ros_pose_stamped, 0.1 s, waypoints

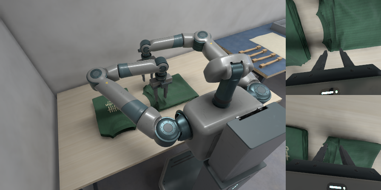R 621 106 112, 0 2 -100, 0 -100 -2, 52. L 403 107 113, 0 1 -100, 0 -100 -1, 52. Base. Camera -253 423 897, 67 -20 -72, -37 -92 -9
right_pose: {position: {x: 0.6206, y: 0.1062, z: 0.1120}, orientation: {x: -1.000, y: 0.001, z: 0.001, w: 0.008}}
right_gripper: {position: 0.0520}
left_pose: {position: {x: 0.4032, y: 0.1071, z: 0.1126}, orientation: {x: -1.000, y: 0.002, z: -0.002, w: 0.007}}
left_gripper: {position: 0.0521}
base: {forward: 0.0000, left: 0.0000, turn_left: 0.000}

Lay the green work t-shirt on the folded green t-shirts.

right_pose: {position: {x: 0.6205, y: 0.0329, z: 0.1126}, orientation: {x: -1.000, y: 0.001, z: 0.003, w: 0.001}}
left_pose: {position: {x: 0.4034, y: 0.0340, z: 0.1130}, orientation: {x: -1.000, y: 0.002, z: 0.000, w: 0.000}}
base: {forward: 0.0000, left: 0.0007, turn_left: 0.000}
